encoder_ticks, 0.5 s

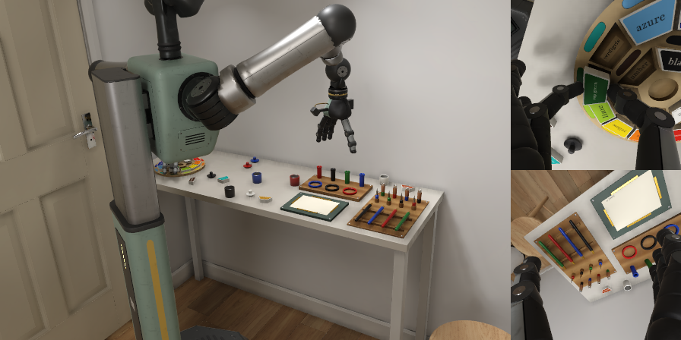R joints 125 28 -124 105 -66 25 74, 522 -155 274, 0 0 -100, 0 100 0, 126, tips 0 -75 145, 23 74 147, 0 74 147, -23 74 147. L joints 92 113 -120 110 -67 -5 -37, 196 561 40, -6 -10 -99, 53 84 -11, 25, tips 0 22 145, 23 -82 143, 0 -21 147, -23 -86 142. Torso joints 761. Base. Camera -398 -1347 797, 43 82 -38, 88 -48 -6
3471,2363,640,3247,1294,2334,2888,126,0,-75,145,23,74,147,0,74,147,-23,74,147,3099,3332,682,3300,1281,1994,1628,25,0,22,145,23,-82,143,0,-21,147,-23,-86,142,761,0,0,2048

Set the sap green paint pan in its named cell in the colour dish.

3471,2363,640,3247,1294,2334,2888,126,0,-75,145,23,74,147,0,74,147,-23,74,147,3093,3341,665,3315,1322,1960,1625,9,0,16,143,23,-82,143,0,-12,145,-23,-91,138,761,0,0,2048
